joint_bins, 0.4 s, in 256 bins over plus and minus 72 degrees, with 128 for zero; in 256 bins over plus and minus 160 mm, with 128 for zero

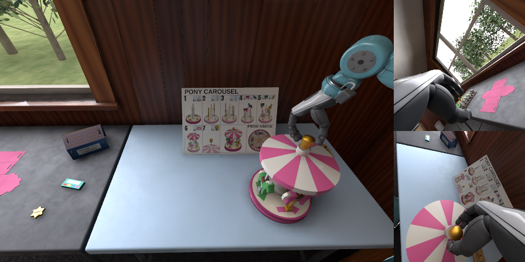R joints 57 92 -44 113 92 -84 8, 356 -448 299, -40 -10 -91, 88 22 -41, 42, tips 15 19 124, 21 75 126, 4 76 126. L joints 32 104 -74 139 -28 -72 126, 388 484 256, 57 31 -76, -67 -36 -65, 38, tips 15 -20 125, 21 -74 126, 4 -74 126. Torso joints 340. Base. Head -22 41. Camera 135 -31 644, 70 -28 -66, -37 -93 0

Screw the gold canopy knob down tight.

128 122 131 123 141 118 46 112 128 128 128 128 128 128 128 128 128 128 128 128 128 128 128 128 101 128 128 128 128 128 128 128 128 128 128 128 128 128 128 128
